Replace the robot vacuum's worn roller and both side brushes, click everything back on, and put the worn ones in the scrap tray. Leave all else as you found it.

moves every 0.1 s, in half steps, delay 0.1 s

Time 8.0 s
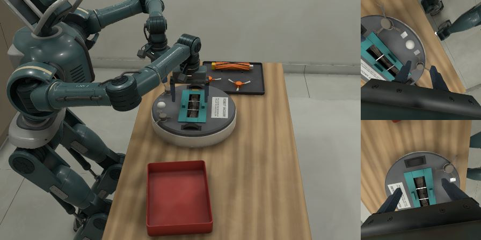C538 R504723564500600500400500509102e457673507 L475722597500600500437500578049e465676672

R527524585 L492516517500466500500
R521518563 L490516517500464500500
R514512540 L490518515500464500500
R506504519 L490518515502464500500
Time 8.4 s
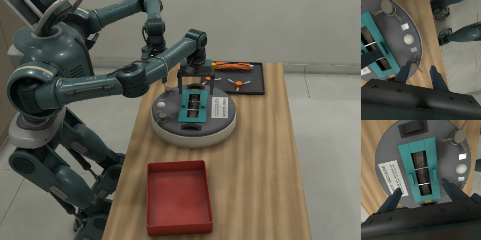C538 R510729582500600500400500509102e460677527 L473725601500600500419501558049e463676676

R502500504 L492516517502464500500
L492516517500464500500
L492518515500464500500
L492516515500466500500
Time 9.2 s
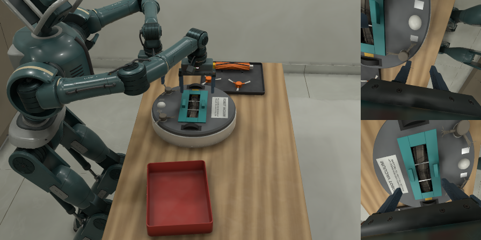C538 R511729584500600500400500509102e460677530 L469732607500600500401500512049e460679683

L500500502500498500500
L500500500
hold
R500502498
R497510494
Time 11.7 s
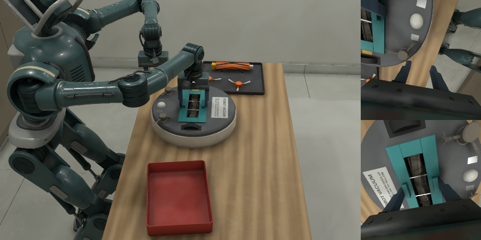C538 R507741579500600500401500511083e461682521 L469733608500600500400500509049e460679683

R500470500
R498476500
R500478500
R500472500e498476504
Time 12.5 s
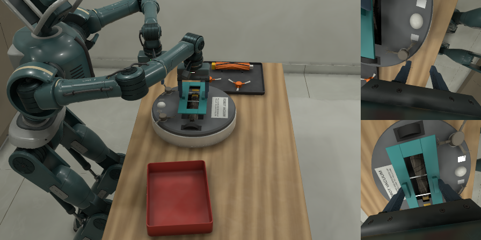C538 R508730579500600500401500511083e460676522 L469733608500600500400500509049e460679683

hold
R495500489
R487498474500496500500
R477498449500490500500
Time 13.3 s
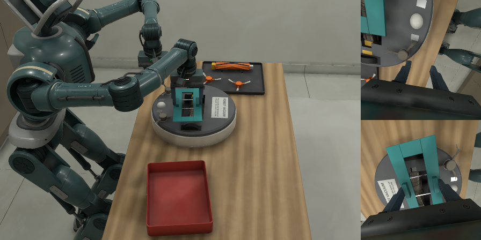C538 R500730565501600500400501502083e456675504 L469733608500600500400500509049e460679683

R458496409500482502500 L522500484
R458498409500484502500 L542502468e518492466
R458498409500484502500 L561504454500502500500
R459498413500484500500 L574504446
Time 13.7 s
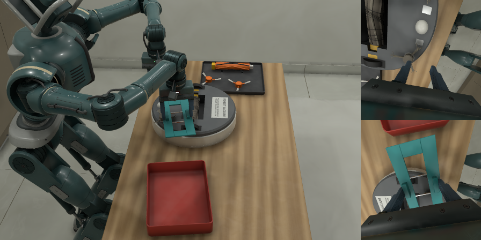C538 R491729545500600501401500489083e447676485 L474733604500600500400500509049e462678679

R464496424500486500500 L579504442
R474498445500490502500 L581504440500502500500
R486498466498494502500 L581504440
R494500483 L577504444
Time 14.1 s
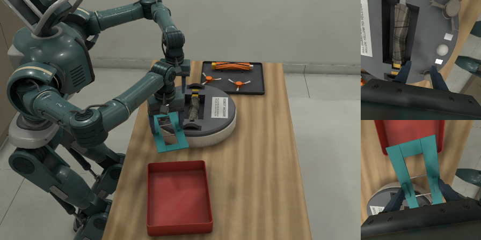C538 R483728528500600501402500478083e435678471 L491734591500600500401499510049e468679663

R498500496500498500500 L568504449498502498500
Re498492500 L550502463
L533500477
L515500490
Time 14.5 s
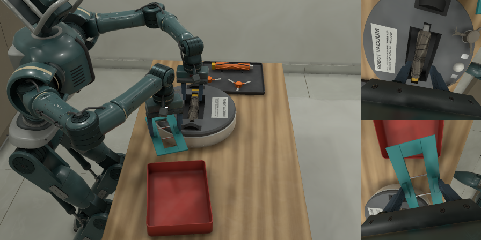C538 R482729526500600500403500476083e434677470 L506734580500600500401500511049e471681648

L504500496
L500500500500500500500
L500500500
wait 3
L496514500
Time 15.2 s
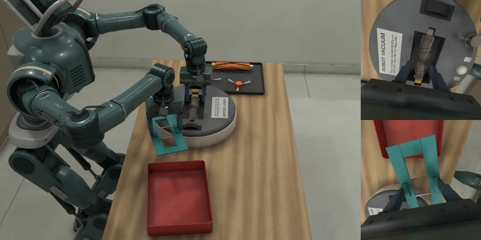C538 R482728526500600501403500477083e434677470 L508734579500600500401500511049e471681645

L490532499500498500500
L490548501
L494552501498498500500
L496546502
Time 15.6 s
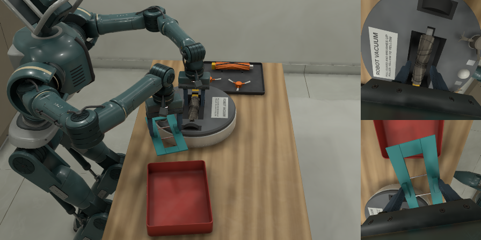C538 R482728526500600501403500477083e434677470 L506740579500600500401500511049e471684646

L498536500
L500520500
hold
hold
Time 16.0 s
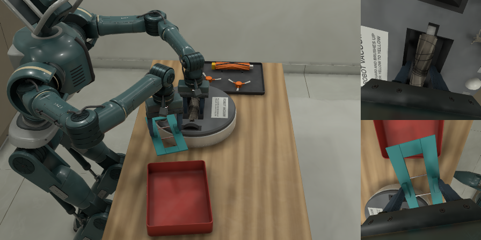C538 R482728526500600501403500477083e434677470 L506748579500600499401500510049e472688647

hold
L500500500500500500460
L500500500500500500460
L500500500500500500460
L500500500500500500463
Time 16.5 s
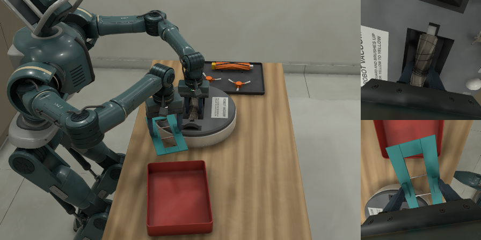C538 R482728526500600501403500477083e434677470 L506748579500600499401500510036e472688647

hold
hold
L500492500
L500480500
L500460500
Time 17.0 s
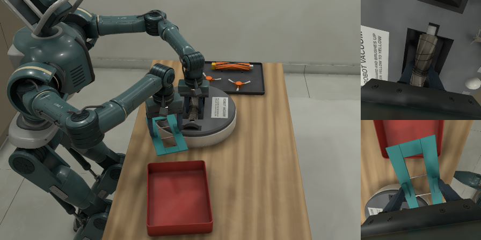C538 R482728526500600501403500477083e434677470 L506747579500600499401500510036e472688647

L500436500
L504426498500496498500
L512428497503490494500
L523442494503482492500
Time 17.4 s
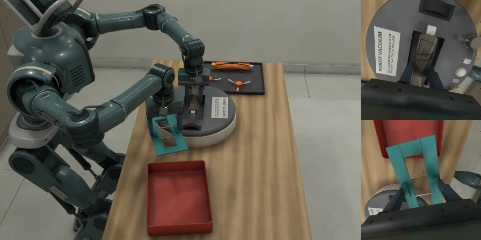C538 R482728526500600501403500477083e434677470 L507734579501600499400501508036e471682647

L535460492503474490500
L541478490504470486500
L543488491504468484500
L541492490502468486500
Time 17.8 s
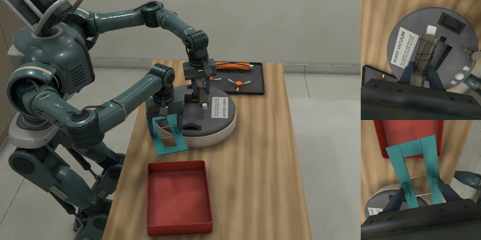C538 R482728526500600500403500477083e434677470 L514726577510599503401510488036e471676641

L541494490502470486500
L541494492504470486500
L539492492504470486500
L531492493503476488500
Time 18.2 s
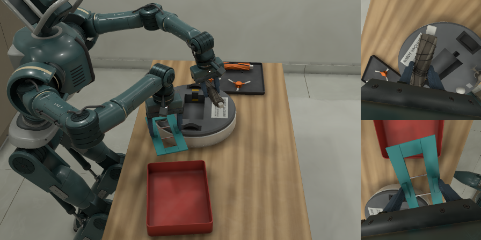C538 R482728526500600500403500477083e434677470 L523725575518598508408520465036e470675634

L521496496501484492500
L510498497500492496500
L504498498500498498500
L500500500
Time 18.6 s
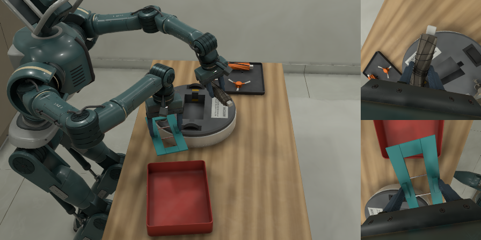C538 R482728526500600501403500477083e434677470 L527724574522597511414525456036e469675628

hold
hold
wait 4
B499498496
B500491483
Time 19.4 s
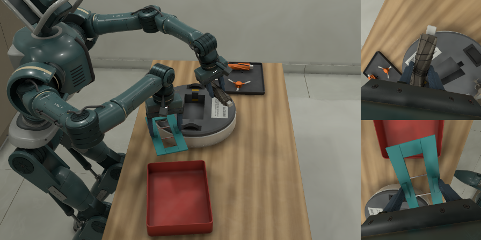C538 R482728526500600501403500477083e434677470 L527724574522597511414525456036e469675628

B500483467
B500476454
B500473448
R498498500 L498498500 B500474451
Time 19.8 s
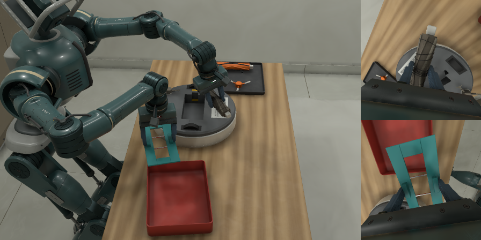C538 R476729511500600500401500485083e422677459 L525724555523597509410524464036e472675613

B500480462
B500489477
B500495489
B501493485
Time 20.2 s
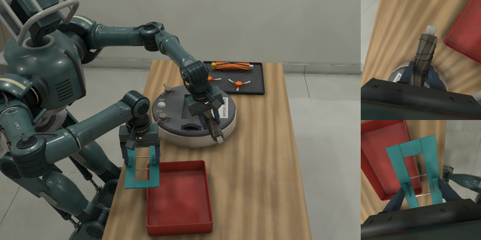C538 R465728490500600501400500497083e406677445 L519724528524597507406525475036e473675593

B503485469
B505477454
B506473447
B505474450
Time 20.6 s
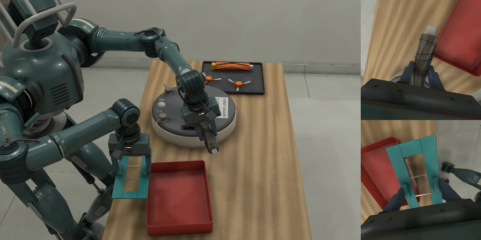C538 R457728477500600500400500506083e394677437 L514724510524597504405525483036e474675578

B504480461
B502489478
hold
hold
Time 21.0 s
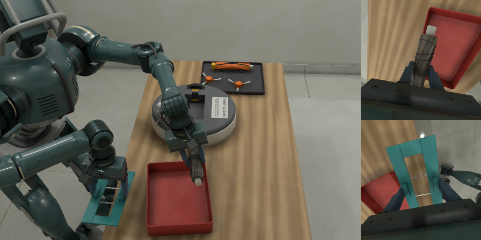C538 R444728458500600501402500518083e376677427 L504724484525597502403525495036e473675557

hold
hold
hold
hold
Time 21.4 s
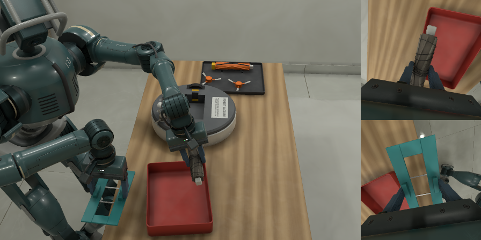C538 R444728459500600500402500518083e377677427 L505724485525597501403525495036e473675558

hold
L500512500
L500528500
L500542500
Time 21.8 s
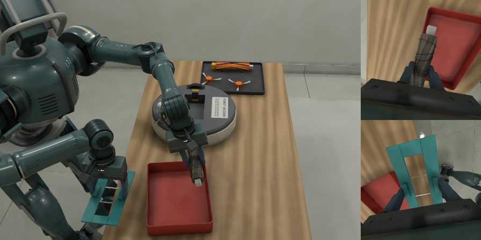C538 R444728459500600500402500518083e377677427 L505726485525597501403525495036e473675558

L500550500
L500554500
L502554500
L502554500
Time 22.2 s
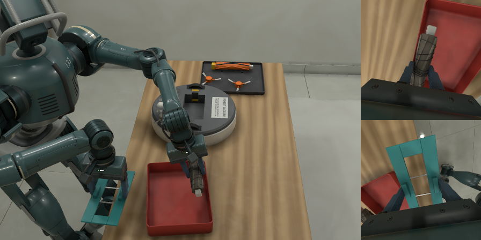C538 R444728459500600500402500518083e377677427 L505737485525597501403525495036e474681558

L500554500
L500554498
L500552498
L500544500
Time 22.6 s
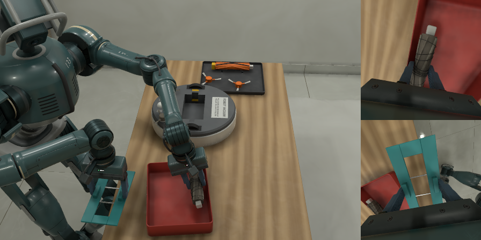C538 R444728459500600500402500518083e377677427 L505749484524597501403524495036e474687557

L500532500
L500518500
hold
hold
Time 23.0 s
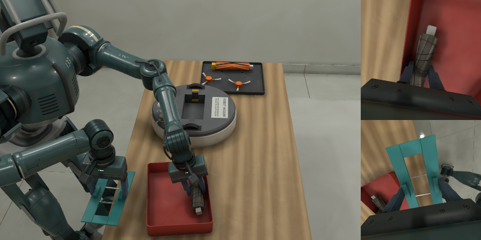C538 R444728459500600500402500518083e377677427 L505755484525597501403525495036e474691556

hold
hold
hold
L502498500
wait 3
L500500500500500500522
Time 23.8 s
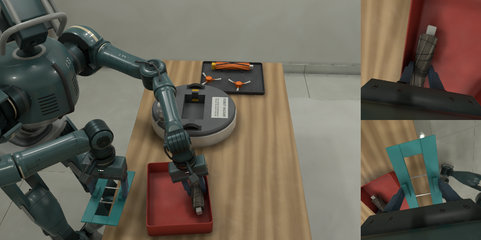C538 R444728459500600501402500518083e377677427 L505755484524597501403524495036e474691556

hold
hold
hold
hold
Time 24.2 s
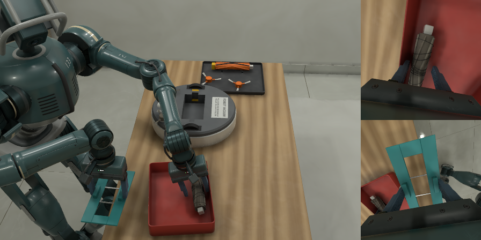C538 R444728459500600500402500518083e377677427 L505755484524597501403524495058e474691556

hold
L500492500
L500478500
L500458502
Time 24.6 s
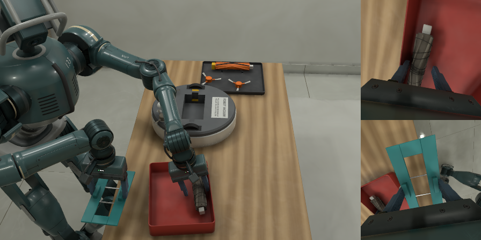C538 R444728459500600501402500518083e377677427 L505754484524597501403524495058e474691556

L501438506
L503432525
L509440551500496504500
L512456576499494506500
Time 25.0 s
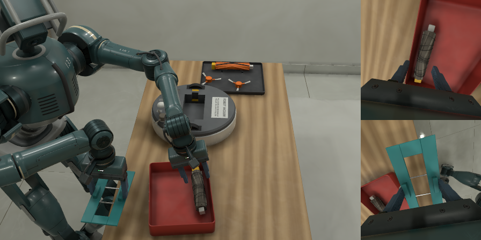C538 R444728459500600501402500518083e377677427 L506741488524597501403524494058e476684560

L514470592499494506500
L513478598499492506500
L515482600499492506500
L517486602499492506500
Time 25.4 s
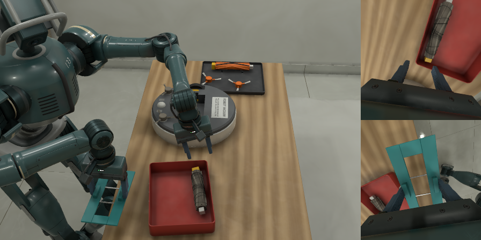C538 R444728459500600501402500518083e377677427 L509734508520598501403520489058e484679580

L517486602499492506500
L515486600499492508500
L513486600499492508500
L515484602499494506500
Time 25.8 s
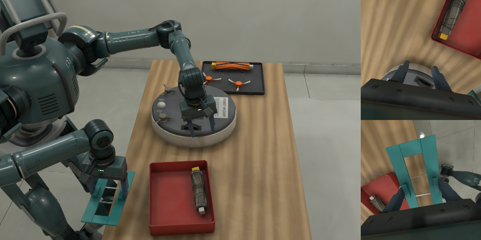C538 R444728459500600501402500518083e377677427 L513731531515599501403515483058e487678601

L515484602499494506500
L515484602501492506500e481496584
L515486600501492506500e477496578
L515484600499492506500
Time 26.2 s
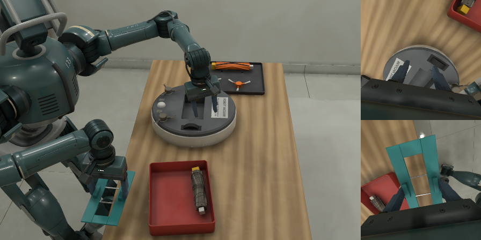C538 R444728459500600501402500518083e377677427 L516727553511599501403511477058e484677621

L517486602499492506500
L515484602499492506500
L515484600499492508500
L515484600499494508500
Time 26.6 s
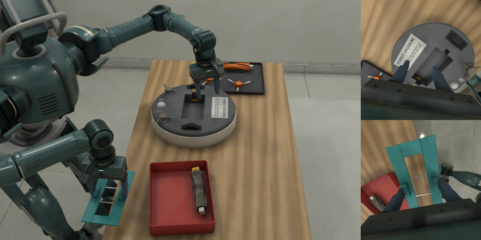C538 R444728459500600501402500518083e377677427 L519724576507600501404507472058e477679638

L515486602499494506500
L515486598500492504500
L514486594500492504500
L512488576500494504500
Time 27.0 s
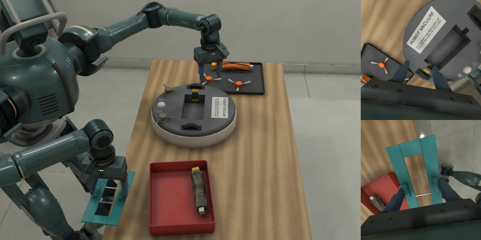C538 R444728459500600501402500518083e377677427 L523721598502600500406502466058e470681649

L509492551502496504500
L505496527
L501498510
hold
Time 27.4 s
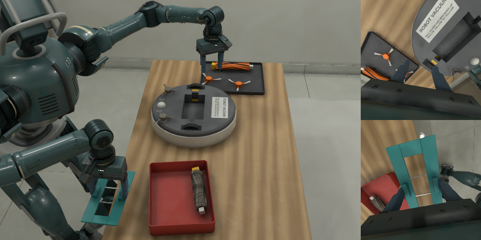C538 R444728459500600501402500518083e377677427 L525719608500600500407500464058e467682653

hold
hold
B499502500
B498505501
B496510502
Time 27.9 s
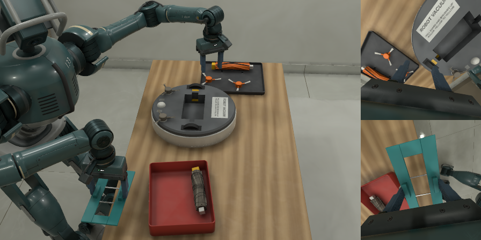C538 R444728459500600501402500518083e377677427 L525719608500600500407500464058e467682654

B494516503
B491521504
B490525505
B488529506
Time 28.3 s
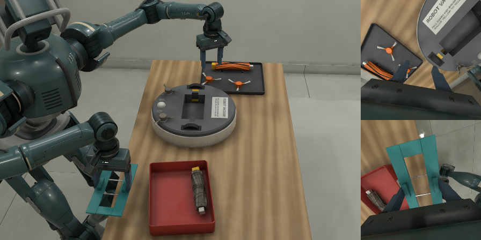C538 R446728468500600501401500517083e379677434 L525719618500600500407500463058e467682661

B487532506
B486534507
B486535507
B486536507
